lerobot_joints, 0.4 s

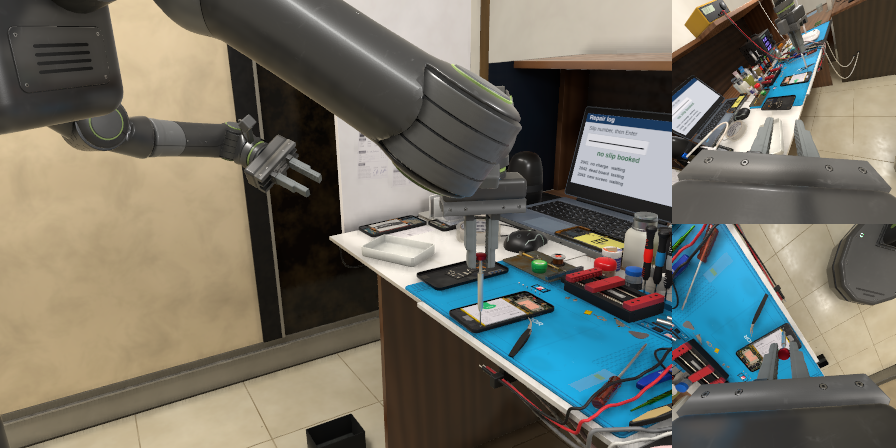R joints -6 57 97 56 -87 -13, 362 -525 119, 0 0 -100, -29 96 0, 15. L joints 48 -13 32 66 -76 -132, 562 -173 169, -18 -91 -37, -77 37 -53, 30. Torso joints 829. Camera -392 -607 428, 88 35 -31, 35 -93 -7
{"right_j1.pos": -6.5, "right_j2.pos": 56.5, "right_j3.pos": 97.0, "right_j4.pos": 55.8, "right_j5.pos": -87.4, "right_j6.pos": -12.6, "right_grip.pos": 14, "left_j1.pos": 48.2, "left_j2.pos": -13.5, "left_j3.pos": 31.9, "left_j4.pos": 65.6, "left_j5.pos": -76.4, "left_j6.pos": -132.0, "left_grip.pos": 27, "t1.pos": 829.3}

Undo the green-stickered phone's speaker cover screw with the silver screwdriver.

{"right_j1.pos": -6.4, "right_j2.pos": 56.3, "right_j3.pos": 96.5, "right_j4.pos": 55.7, "right_j5.pos": -87.5, "right_j6.pos": -63.5, "right_grip.pos": 0, "left_j1.pos": 48.3, "left_j2.pos": -13.5, "left_j3.pos": 31.8, "left_j4.pos": 65.6, "left_j5.pos": -76.3, "left_j6.pos": -132.1, "left_grip.pos": 27, "t1.pos": 829.1}
